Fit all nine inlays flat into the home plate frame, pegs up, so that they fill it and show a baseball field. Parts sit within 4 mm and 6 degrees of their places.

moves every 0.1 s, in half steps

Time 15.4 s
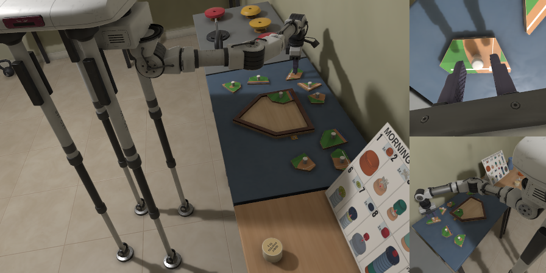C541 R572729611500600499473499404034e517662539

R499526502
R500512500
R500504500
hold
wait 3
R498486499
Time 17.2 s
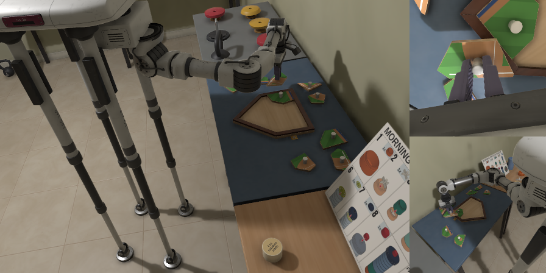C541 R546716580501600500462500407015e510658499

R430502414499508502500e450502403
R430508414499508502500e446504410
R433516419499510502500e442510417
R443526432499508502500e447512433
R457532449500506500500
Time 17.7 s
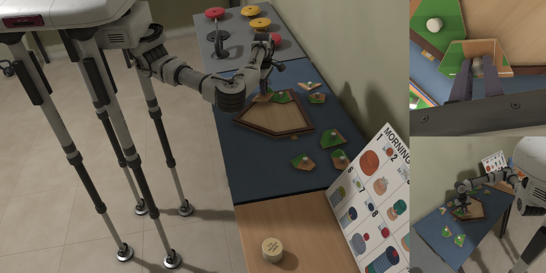C541 R529720559500600500456500410015e496659477

R476530470
R490522486
R497510497
hold
R500500500
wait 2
R501504503
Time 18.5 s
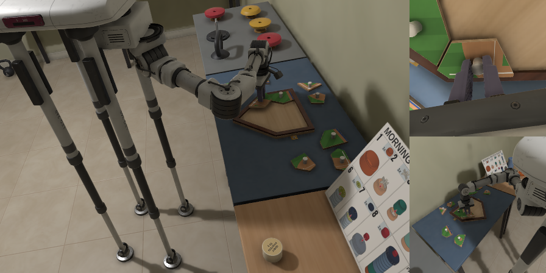C541 R527724557500600500455500411015e492662473

R501508503
R501512503
R501512503
R501510504
R501508504
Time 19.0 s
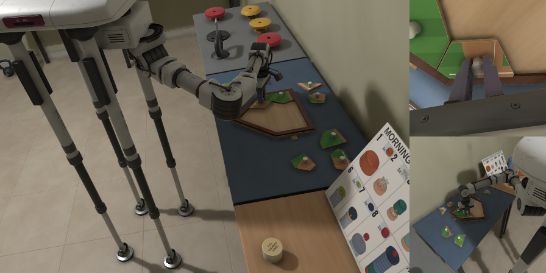C541 R527727557500600499455500411015e492664474

hold
R499502502
hold
hold
R500500500500500500519
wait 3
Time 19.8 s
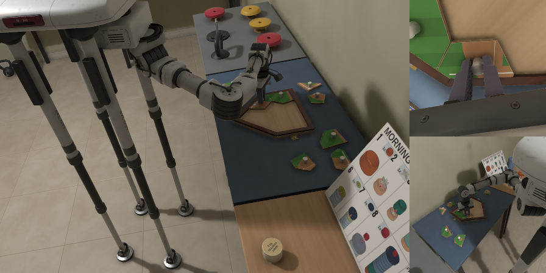C541 R527728558500600499455500411018e492664474

hold
hold
hold
hold
R500488500
R499476502
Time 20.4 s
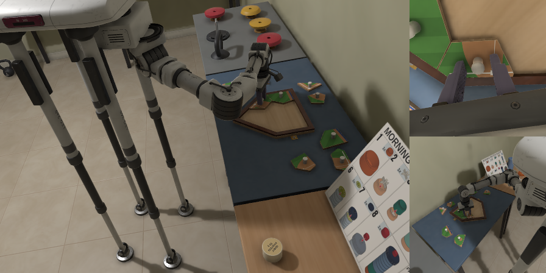C541 R527727558500600499455500411034e492664474

R501466511
R501466523
R502478549e533486535
R502490574e548496561
R504498595500502500500e557500580
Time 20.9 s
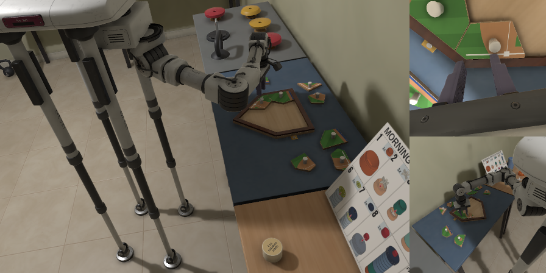C541 R528720568500600499455500411034e499661482

R503500606e556500589
R502500607e552500596
R502500607502502501500e545506600
R503500606e537504597
R503500597e529504590
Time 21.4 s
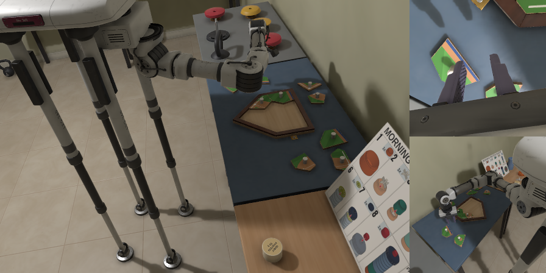C541 R528720593500600500453499412034e513661507

R503502572501502498500e519502569
R502506547e511504547
R501508523e504502520
R501506509
hold
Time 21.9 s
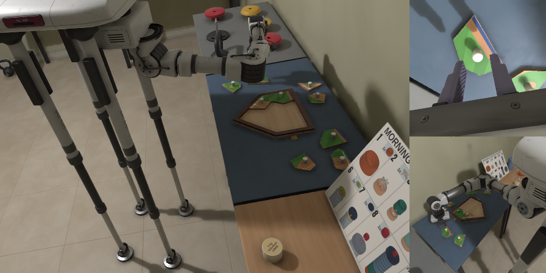C541 R529722608500600500452500412034e516662518

hold
R498516499
R497534501
R500542500
R500538500500500500466
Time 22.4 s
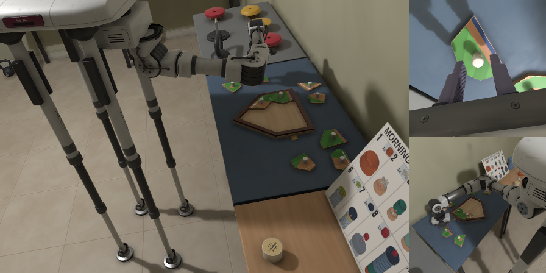C541 R529728608500600500452500412034e515665518

R500526500
R500514500
hold
R500502500
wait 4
R501486498500498500500
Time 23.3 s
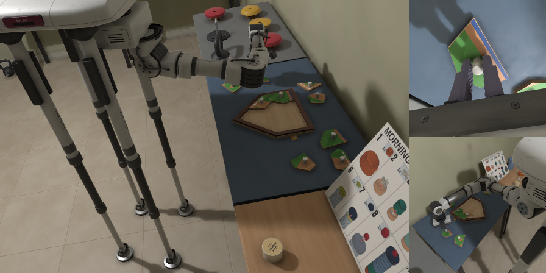C541 R529731608500600500452500412015e515667518

R502470494500496500500e503478497
R508450480500484500500
R516440461500468500500
R528446435500446500500
R537462415499428502500e482472430
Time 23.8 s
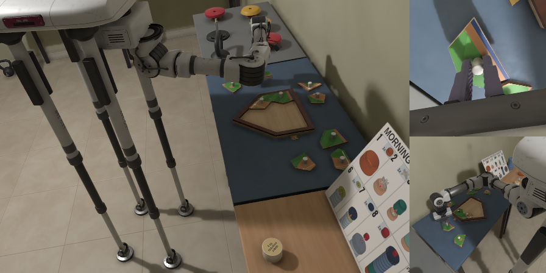C541 R532719600501600500475500403015e514660511

R542480404499420502500e476478423
R543492400500418500500e471482424
R544500398498416499500e468490427
R544500398498414499500e465492431
R543500400500414500500e465490437
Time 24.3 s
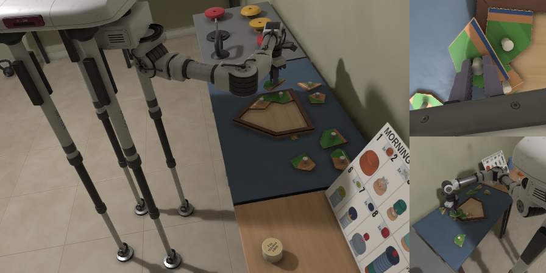C541 R544717573500600499548500412015e506656491

R543500400500416500500e465492443
R541506400500416500500e465498450
R540512406500420500500e467500456
R532526422500432500500e473508466
R527532441498450499500e483510480
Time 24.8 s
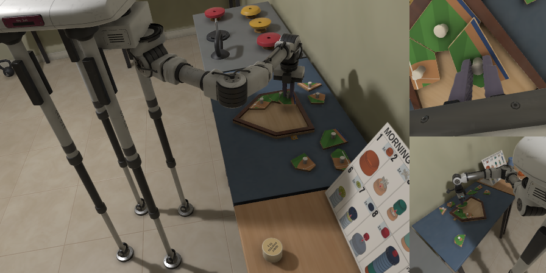C541 R554720548499600500594501466015e497656478

R516528467498470499500
R506520487
R501510496
R500504500
hold
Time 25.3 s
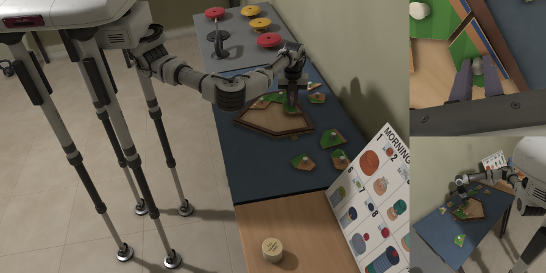C541 R556724543499600499598500479015e495658476

hold
R499500504503498499500
R496502505
R497504503
R499506502
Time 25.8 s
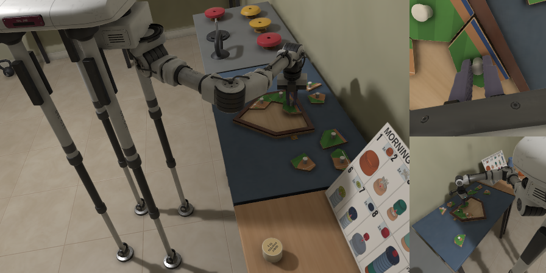C541 R556725544500600500598500480015e495659476

R502508501
R502510501
R501510503
R501510504
R501506503
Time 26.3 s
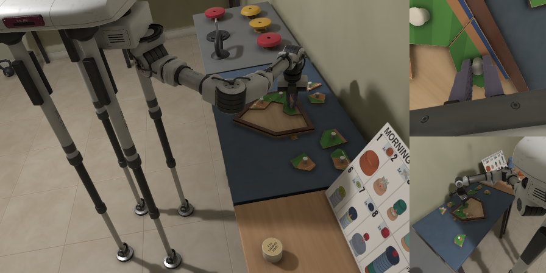C541 R556728545500600500598500480015e496660477

hold
hold
R500500500500500500519
hold
hold
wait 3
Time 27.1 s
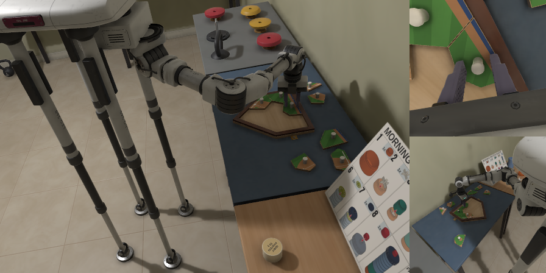C541 R556728545500600500598500480034e496661477

hold
hold
R500488500
R501474498
R508466488
R517466474
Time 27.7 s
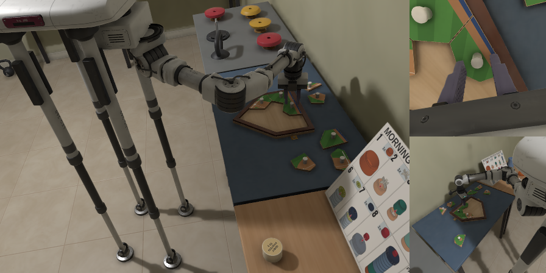C541 R557723544500600500598500480034e495659477

R530478451500498500500e490480486
R543490429e490484486
R552498413
R557500409
R558500407
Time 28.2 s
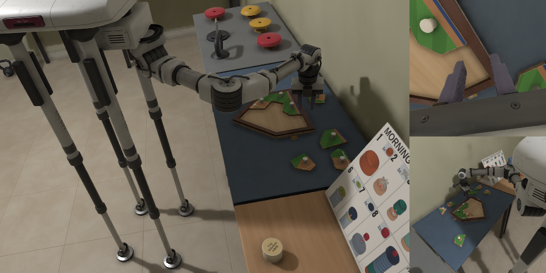C541 R568720525500600500598500481034e493656474

R556500406e500496500
R556500406e505496506
R555500410498498499500e514496515
R549504423e514500517
R540508437e512504516
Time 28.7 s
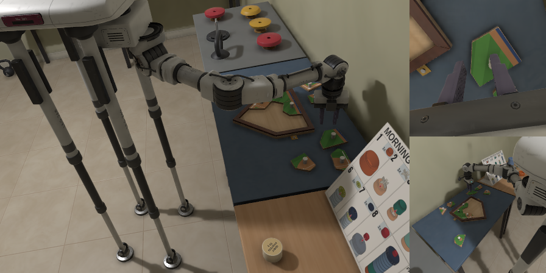C541 R582720501499600500598501481034e495656476

R524510462e507504511
R512506481
hold
hold
hold
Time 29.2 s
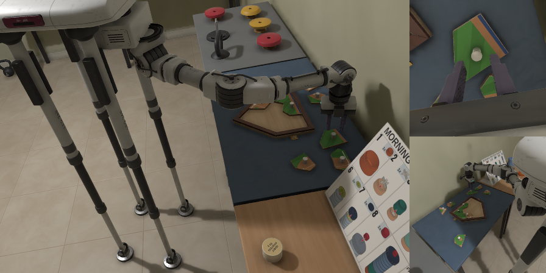C541 R585722495499600500598500482034e497656478

R499516502
R499532504
R499542504
R500538500500500500466
R500526500
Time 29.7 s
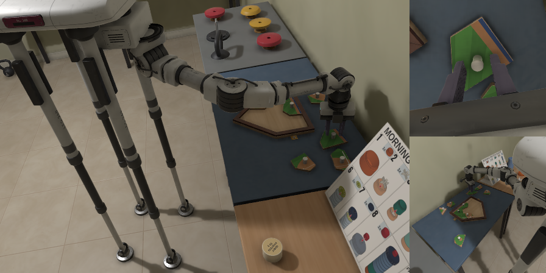C541 R585729496499600500598500481034e497661478

R498514499
hold
R500500500
hold
hold
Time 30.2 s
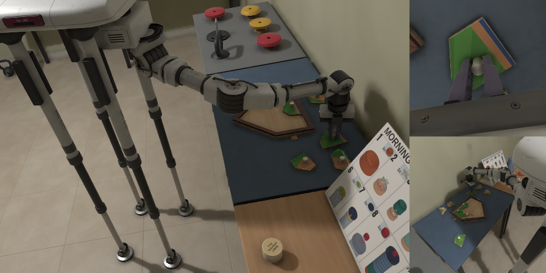C541 R585731496499600500598500482015e497662478

hold
hold
R497484501
R492468506500502500500
R473450519500504500500e484470476
R455440536500506500500e469462463
